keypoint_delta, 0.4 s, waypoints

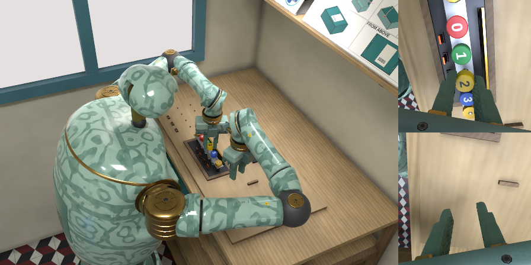R 146 953 906, 0 100 0, 70 0 71, 32. L 65 992 1076, 0 100 0, 100 0 7, 22. Base. Camera 1080, 2 65 76, 100 -2 0

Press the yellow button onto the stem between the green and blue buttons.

R500500500 L500517500477500499521500502 B500500500
